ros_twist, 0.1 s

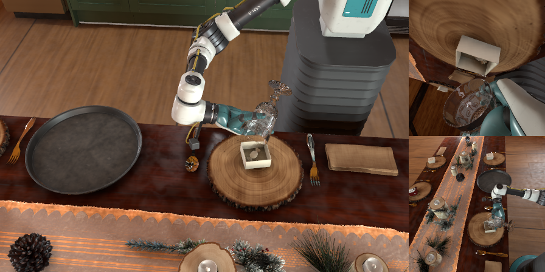R 431 -275 145, 11 93 36, -28 38 -88, 69, tips 15 11 125, 21 104 125, 4 86 126, -13 88 122, -27 92 108. Camera 1179 -374 932, -65 -6 -75, -8 100 -1

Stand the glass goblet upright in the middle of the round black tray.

twist: {linear: {x: 0.052, y: -0.155, z: 0.015}, angular: {x: -0.61, y: -0.09, z: -0.35}}
gripper: {position: 0.053}
thumb: {thumb_x: 0.000, thumb_y: 0.000, thumb_z: 0.000}
index: {index_x: 0.000, index_y: 0.000, index_z: 0.000}
middle: {middle_x: 0.000, middle_y: 0.000, middle_z: 0.000}
ring: {ring_x: 0.000, ring_y: 0.047, ring_z: 0.000}
little: {little_x: 0.000, little_y: 0.000, little_z: 0.000}
